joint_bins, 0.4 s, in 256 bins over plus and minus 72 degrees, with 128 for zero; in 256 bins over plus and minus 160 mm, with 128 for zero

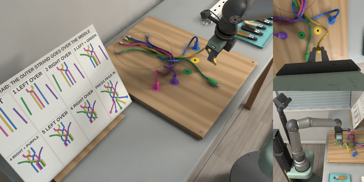R joints -91 -4 -70 112 -16 64 30, 440 91 69, 18 -12 -98, -6 -99 11, 17. Torso joints 315. Camera 184 870 751, 41 -52 -75, -79 -61 0

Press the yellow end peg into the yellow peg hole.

150 118 160 148 74 97 190 0 128
